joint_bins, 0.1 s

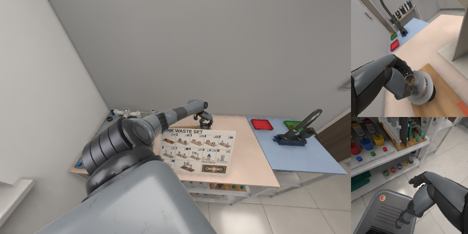R joints -15 13 -32 54 -149 17 -162, 190 -66 637, -37 37 -85, 90 -9 -43, 96, tips 17 -13 122, 29 106 123, 6 107 125, -18 107 121. L joints 28 41 -19 55 77 -52 -50, 630 406 922, 1 -1 -100, -82 58 -1, 30, tips 17 -23 123, 26 -70 125, 6 -70 124, -14 -43 56. Torso joints 863. Base. Head 54 46. Camera 98 65 1619, 41 56 -72, 81 -59 0

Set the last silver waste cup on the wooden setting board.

128 128 128 128 128 128 128 255 128 128 128 128 128 128 128 128 128 128 128 128 125 128 128 130 128 129 128 41 128 128 128 128 128 128 128 128 128 128 128 128 128 128 128 128 128 128
